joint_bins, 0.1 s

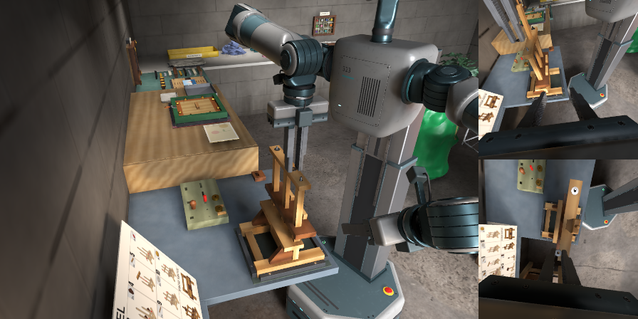R joints 114 -4 -101 78 -64 83 9, 566 149 348, 0 1 -100, -94 35 0, 16. L joints 72 65 -68 90 -49 92 -84, 531 335 267, -27 -70 -66, -94 35 0, 60. Torso joints 789. Base. Camera 1054 623 759, -49 -71 -50, -81 58 -3

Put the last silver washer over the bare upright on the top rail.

127 127 128 128 127 127 129 0 128 128 128 128 128 128 128 119 128 128 128 128
